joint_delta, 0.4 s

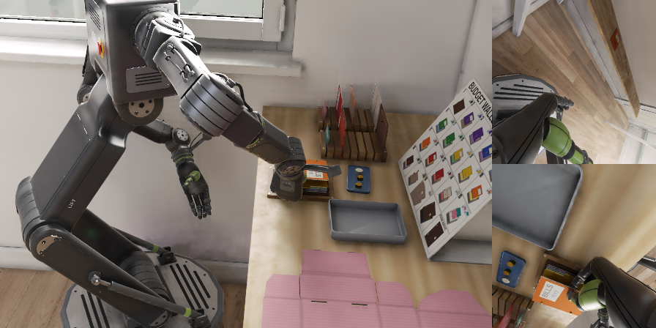R joints 68 97 -111 117 -62 24 -61, 334 -335 830, 62 75 -25, -22 -14 -96, 0, tips 15 41 124, 16 54 126, 6 45 63, -10 42 56, -22 42 50. L joints -19 8 -19 81 67 -59 32, 175 -23 607, -40 -91 -8, -52 16 84, 96, tips 15 12 123, 21 -106 124, 4 -106 125, -13 -107 122, -28 -104 102. Torso joints 410. Base. Camera -337 -1427 1616, 37 78 -51, 91 -41 3

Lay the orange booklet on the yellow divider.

R475496578547222593789500t500497500i500503500m500500500r499500501l500500500 B500500500
